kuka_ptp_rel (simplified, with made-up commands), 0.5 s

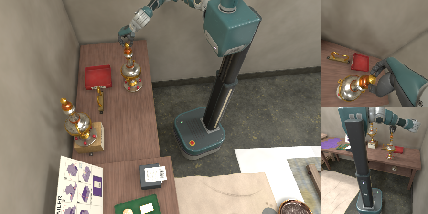R joints 31 67 -38 125 34 -93 81, 473 -308 1130, 0 0 -100, 79 -61 0, 27, tips 14 23 124, 25 65 126, 6 65 125, -10 42 56, -22 42 51. Torso joints 906. Base. Camera 669 761 2165, -19 -48 -86, -93 36 0

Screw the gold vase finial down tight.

PTP_REL {A1 -0.38, A2 0.81, A3 0.20, A4 0.11, A5 0.63, A6 1.85, A7 -1.50}
GRIP(33.1)
SET_thumb({thumb_x 0.9, thumb_y 0.4, thumb_z 0.0})
SET_index({index_x -1.0, index_y 4.6, index_z 0.0})
SET_middle({middle_x 0.0, middle_y 4.0, middle_z 0.0})
SET_ring({ring_x 0.4, ring_y -2.5, ring_z 6.1})
SET_little({little_x -0.4, little_y -1.2, little_z 4.1})
